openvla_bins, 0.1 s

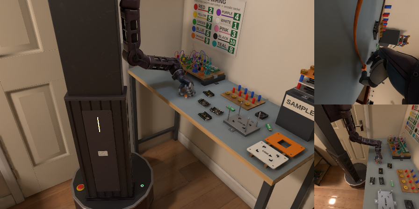R 155 -44 1280, -18 94 -30, 98 13 -18, 11, tips 14 23 91, 14 56 92, 5 36 62, -8 33 55, -18 33 50. Base. Camera 1446, 1 -85 -53

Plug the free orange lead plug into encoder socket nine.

128 129 129 128 128 128 34 128 128 128 128 128 128 128 128 128 128 128 128 128 128 128 128 128 128
